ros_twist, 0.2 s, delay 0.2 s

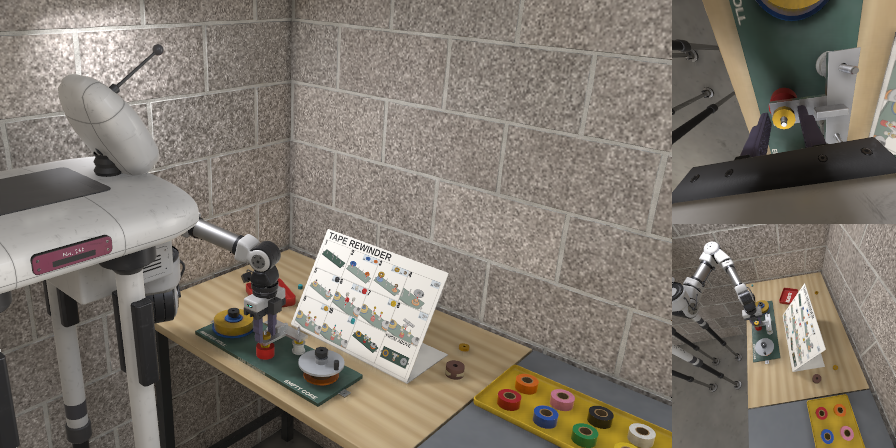R 568 -4 82, 0 0 -100, 99 10 0, 38. Base. Camera -455 -1160 996, 69 62 -36, 68 -73 3

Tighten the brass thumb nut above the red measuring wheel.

twist: {linear: {x: 0.000, y: 0.000, z: 0.000}, angular: {x: 0.00, y: 0.00, z: 0.00}}
gripper: {position: 0.003}
cmd_vel: {linear: {x: 0.000, y: 0.000}, angular: {z: 0.00}}
